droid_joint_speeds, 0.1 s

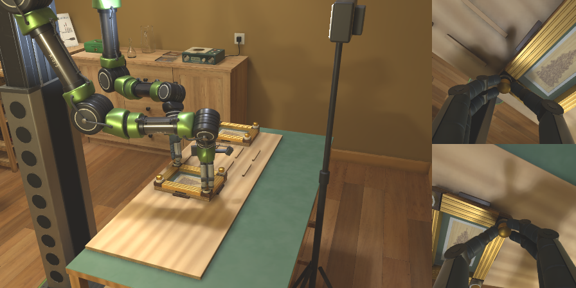R joints -6 17 77 36 -102 80, 547 -120 889, 2 -6 -100, 35 -93 7, 13, tips 0 -17 144, 12 12 145, -12 15 146. L joints -27 -10 108 22 -69 141, 391 27 889, -3 6 -100, 45 -89 -7, 15, tips 0 18 145, 12 -14 146, -12 -14 146. Torso joints 741. Camera 888 -1212 1572, -25 87 -43, 96 27 -1

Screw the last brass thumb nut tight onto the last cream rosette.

[-0.07, -0.32, 0.43, -0.44, 1.17, 1.94, 1.00, 0.000, 0.016, -0.005, 0.000, 0.000, 0.000, 0.000, -0.010, -0.003, 0.08, 0.31, -0.31, 0.39, -1.25, -1.82, 1.00, 0.000, -0.012, -0.008, 0.000, 0.012, -0.009, 0.000, 0.000, 0.000, 0.000]
